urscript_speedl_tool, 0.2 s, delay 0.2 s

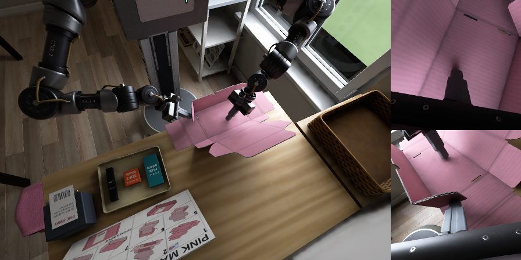R -1 677 400, 77 63 -2, -3 0 -100, 0. L 184 702 410, -40 87 -30, -58 1 81, 0. Base. Camera 720, 4 90 44, 100 -4 0

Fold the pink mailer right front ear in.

speedl(in_tool([0.076, -0.079, 0.086, 0.28, -0.14, -0.28]), a=5) # right
rq_move(255) # right
speedl(in_tool([0.000, 0.000, 0.000, 0.00, 0.00, 0.00]), a=5) # left
rq_move(255) # left
set_base([0.000, 0.000, 0.00])
